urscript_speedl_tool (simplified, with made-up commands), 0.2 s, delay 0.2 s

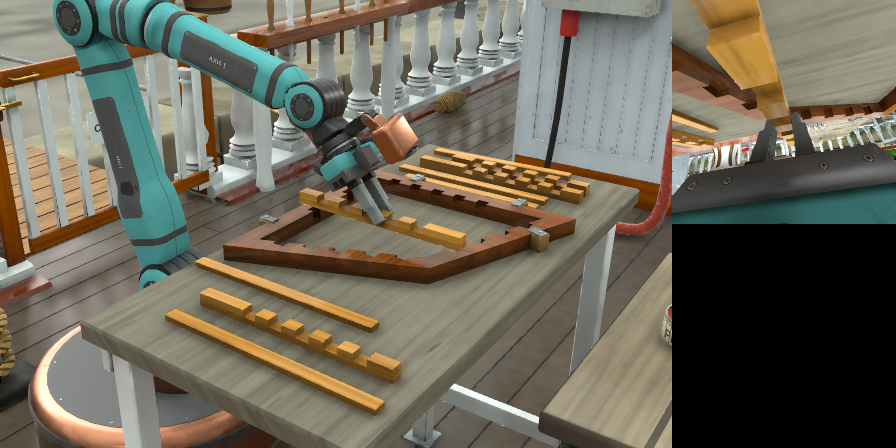R 76 545 1250, 51 77 -39, 61 0 80, 21. Camera 625, 0 41 91, 100 1 0

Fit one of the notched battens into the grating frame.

speedl(in_tool([0.046, 0.109, 0.033, 0.01, 0.00, -0.02]), a=5)
rq_move(232)
